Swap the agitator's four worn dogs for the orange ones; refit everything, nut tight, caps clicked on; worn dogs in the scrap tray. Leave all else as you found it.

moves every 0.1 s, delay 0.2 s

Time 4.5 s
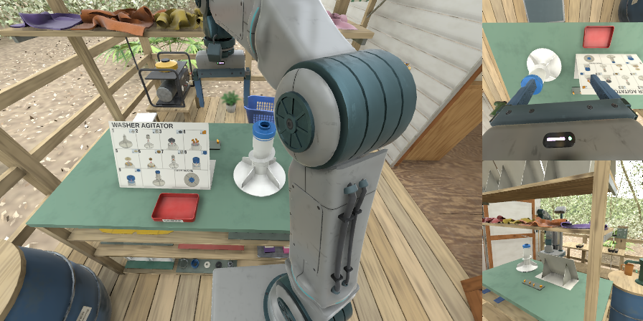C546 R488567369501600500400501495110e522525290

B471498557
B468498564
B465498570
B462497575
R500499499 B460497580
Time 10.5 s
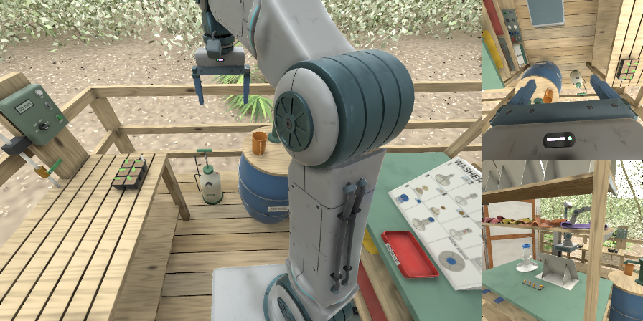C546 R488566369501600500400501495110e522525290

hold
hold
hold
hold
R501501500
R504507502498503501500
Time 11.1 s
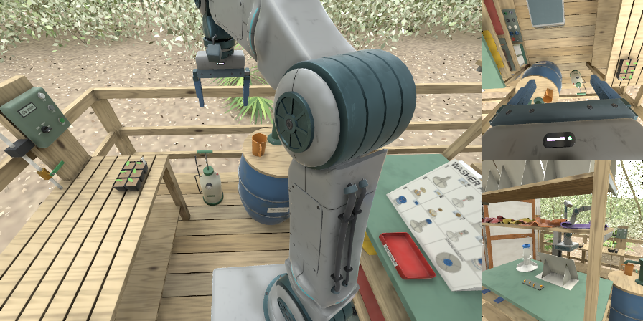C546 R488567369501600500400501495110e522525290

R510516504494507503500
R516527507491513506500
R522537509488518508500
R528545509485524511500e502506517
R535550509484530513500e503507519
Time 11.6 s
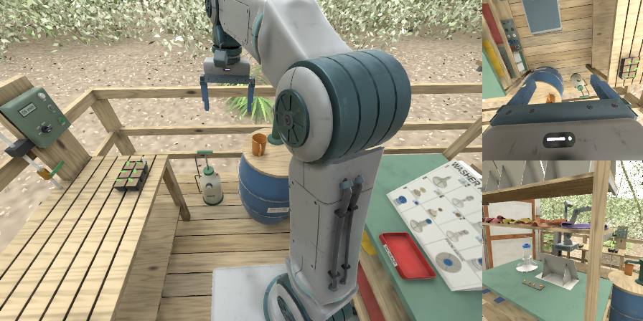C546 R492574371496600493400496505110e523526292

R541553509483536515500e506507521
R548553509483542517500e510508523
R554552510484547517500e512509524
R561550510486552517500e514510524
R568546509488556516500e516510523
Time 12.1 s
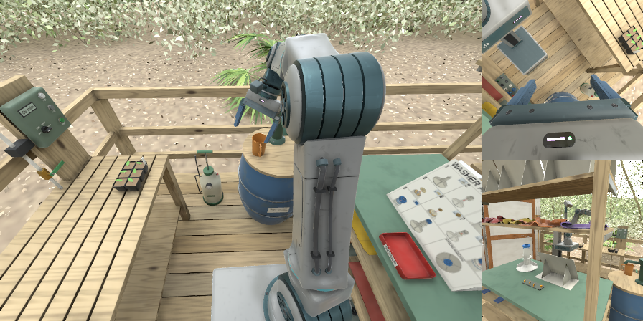C546 R513603376457588478429482569110e527530305

R577543506490559515500e518511521
R584539502492560512500e519511519
R588535495494559510500e519511517
R589530486496556507500e518510514
R587526478498552505500e517509512
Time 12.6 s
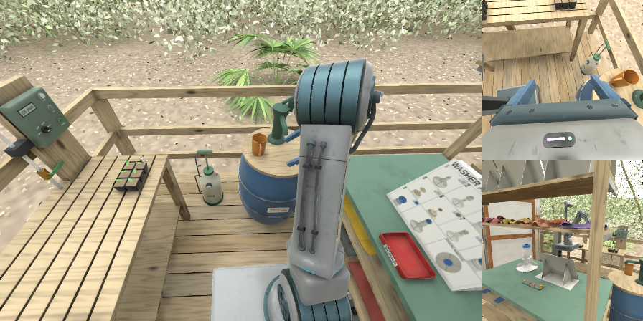C546 R548624378433572519518491598110e534535315

R579520472498547503500e516508510
R568515469499540502500e513507508
R554511471499532501500e510506506
R540508476499524500500e507504504
R524504484500515499500e504502502
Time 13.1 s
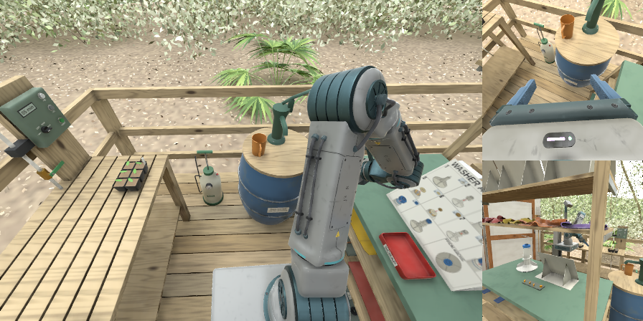C546 R591637366466568565589500546110e543540321

R510502493
R502500499
R500500501500500500500
hold
R499500500
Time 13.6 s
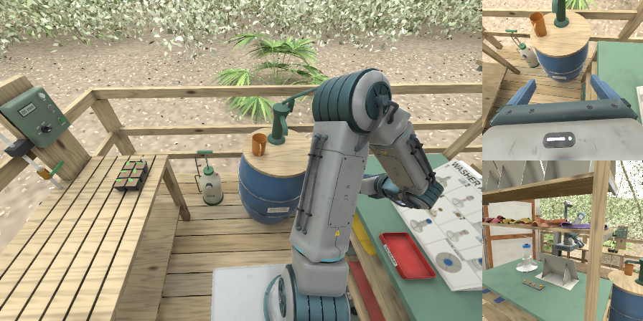C546 R603639359483568571597500523110e546541323

B501500498
B502500493
B504500485
B505500476
R501500500 B507500469
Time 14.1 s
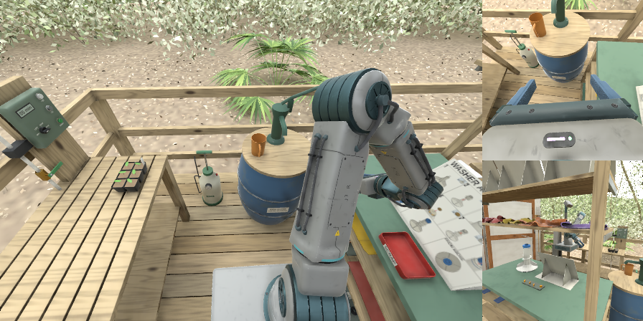C546 R602639359483568572597500523110e546541322

B509500462
B511500456
R500500500 B512499450
B514499444
B515499439
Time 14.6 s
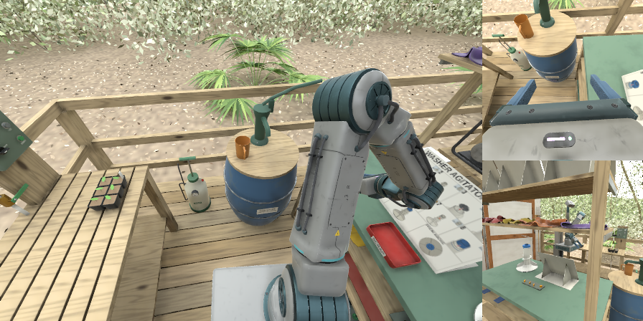C546 R603639359483568571597500523110e545541322

B516499434
R501500500 B518499429
B519499424
B520498420
B520498416
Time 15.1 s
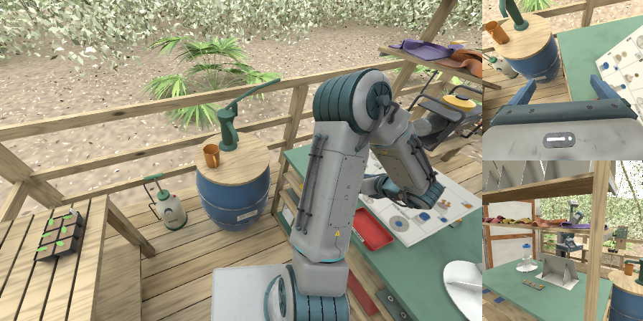C546 R603639359483568572597500523110e544541322

B521498414
B522498413
B522498412
B522498411
B522498411
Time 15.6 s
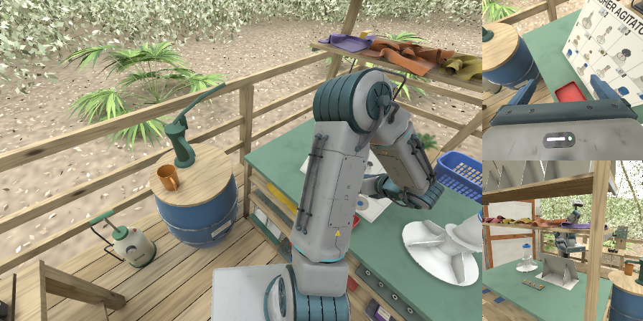C546 R603639359483568571597500523110e544541322

B522498411
B522498412
B522498414
B521498417
B520498420
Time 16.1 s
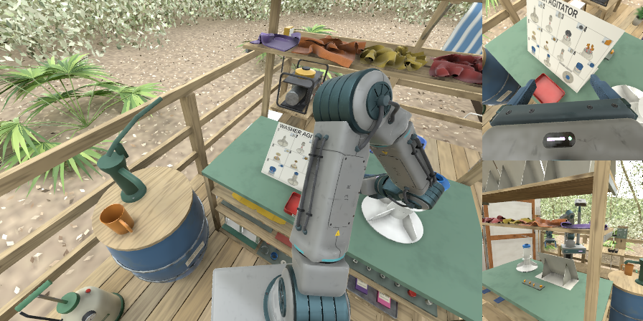C546 R603639359483568571597500523110e544541322

B519498423
B518498427
B517498432
B516498438
B515498443
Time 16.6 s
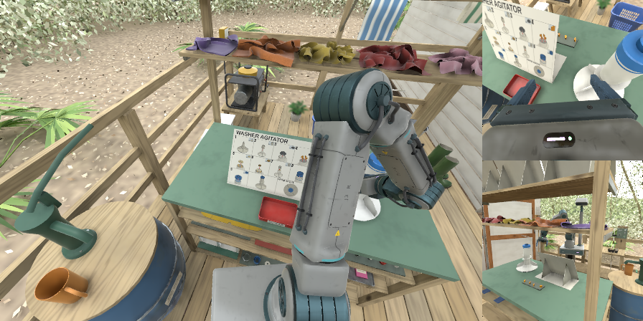C546 R603639359483568571597500523110e544541322

B514498448
R499500500 B512499454
B510499461
B508499467
B507499472
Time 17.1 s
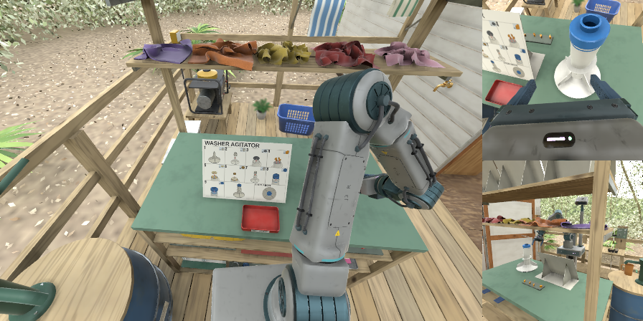C546 R602639359483568571597500523110e545541322

B505499479
B503499486
R499500500
hold
hold
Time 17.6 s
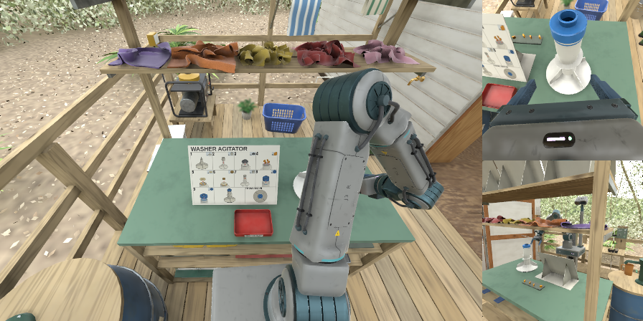C546 R602639359483568571597500523110e546541322

hold
B503500498
B513500492
B526500485
B532500484
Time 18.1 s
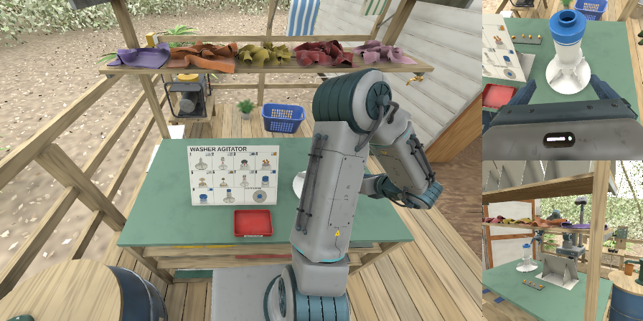C546 R602639359483568572597500523110e546541323

B526500491
hold
hold
hold
hold
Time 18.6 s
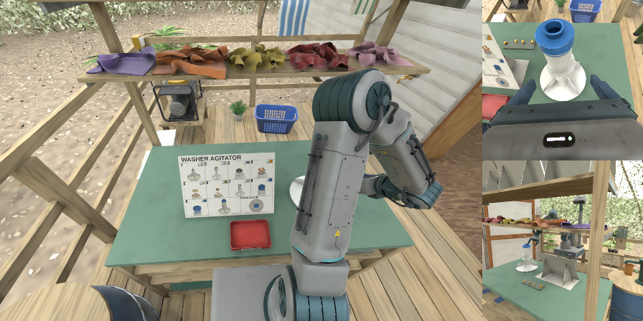C546 R602639359483568571597500523110e546541322

hold
hold
hold
hold
hold
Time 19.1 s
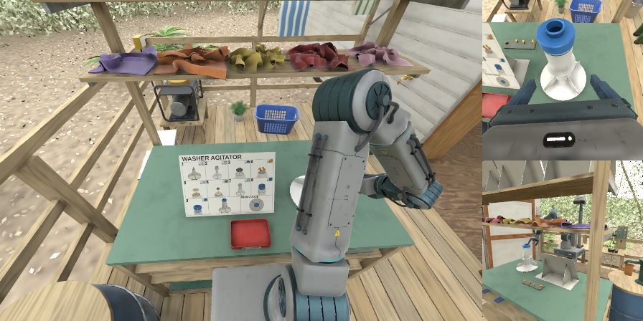C546 R602639359483568572597500523110e546541323

hold
R495504513506500501500
R490509527512500503500
R487512536515500504500
R487511537515499504500
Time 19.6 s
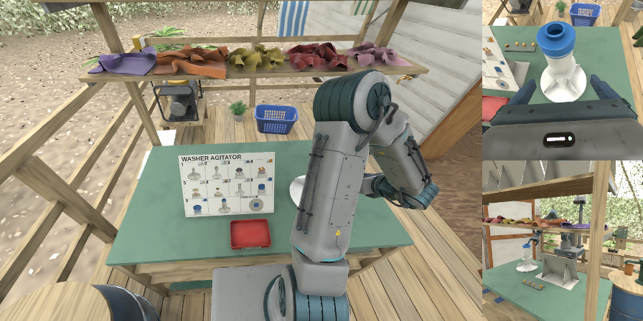C546 R601640363483564575597500523110e547542323

R488509532511499502500e505518518
R491507527507500501500e499514515
R492506526e495510511
R494506525e494508508
R494506523e493507507
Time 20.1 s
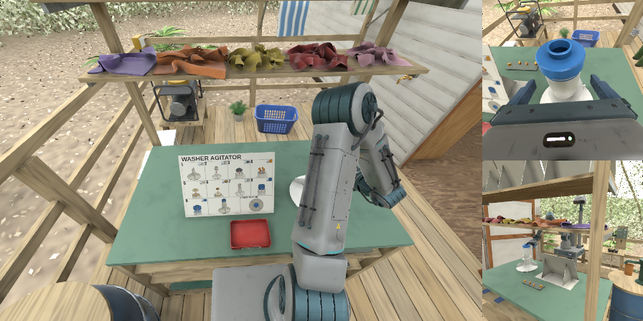C546 R595645379479547586597500524110e550550332

R495505521e494506507
R497503513
hold
hold
R500499499500500500460
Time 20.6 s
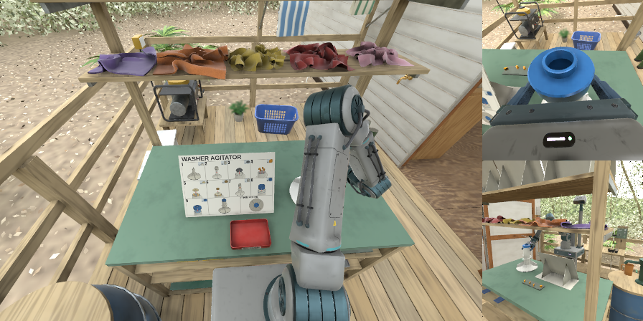C546 R593648389479547586597500524110e547554335

R500500500500500500460
R500500500500500500460
R500500500500500500460
R500500500500500500490
R500500500500500500490
R500500500500500500490
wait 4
R500498500
R500496500
R500494500
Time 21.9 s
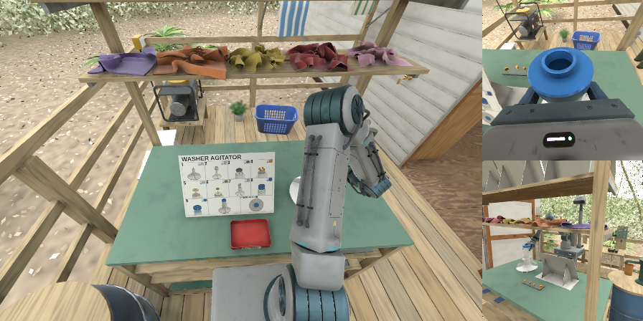C546 R593648389479547586597500524081e547554335

R500493499
R500492499
R500493500
R500492500
R499491500
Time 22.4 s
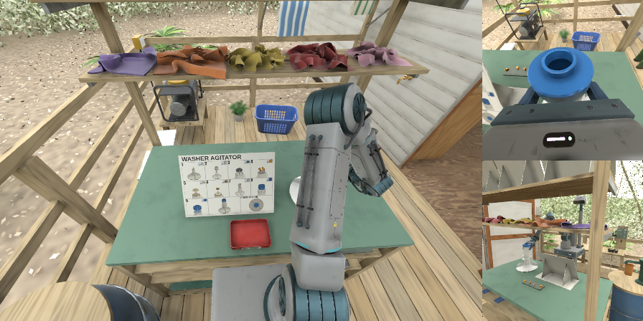C546 R593645389479547586597500524081e546551333

hold
hold
hold
R501487500
R502476499
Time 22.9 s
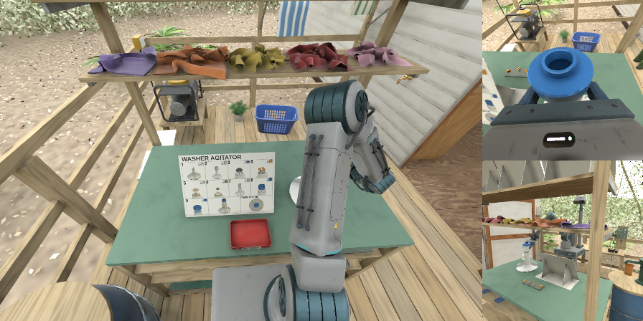C546 R593642389479547586597500524081e546550332

R507476491e498488486
R515485483
R523493475
R529498469
R530501467
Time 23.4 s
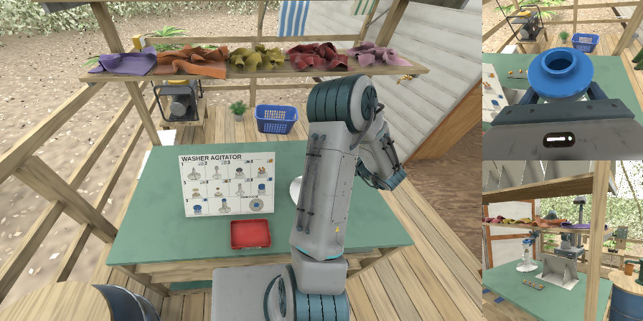C546 R596634386479547586597500524081e546545327

R529505468
R526516472e529517509
R522529476e532526515
R519542480e535534518
R518548481e537539516
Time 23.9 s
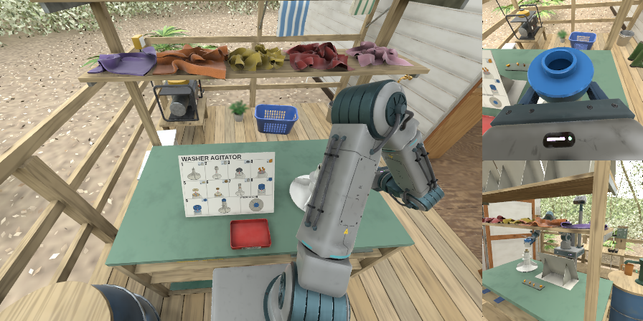C546 R611636370479547586597500524081e559548327

R517550481e538542514
R517550481e537543510
R517551481e536544507
R517551481e535546503
R516549481e533545500
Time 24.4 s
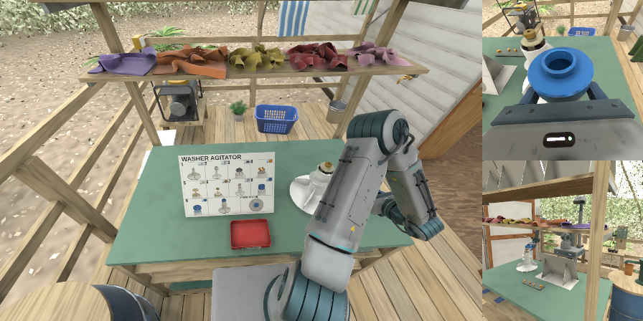C546 R620661359479547586597500524081e578569335

R514546483e529542497
R511537488e521534497
R507529492
R503522496
R501520497
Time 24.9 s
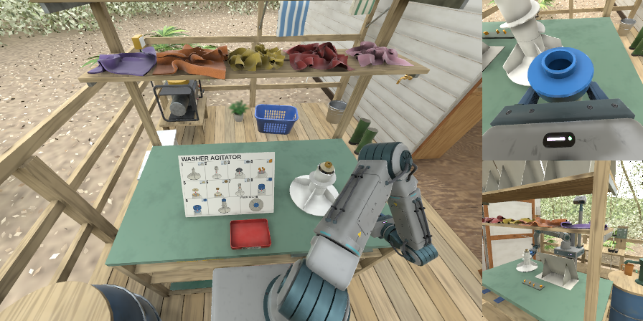C546 R628686351479547586597500524081e594591335

R500519499
R500517500
R500511500
hold
hold
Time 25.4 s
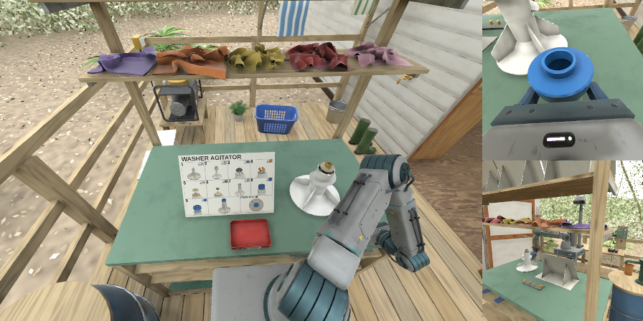C546 R628697349479547586597500524081e598600334

R500500500500500500527
hold
hold
hold
R500498499
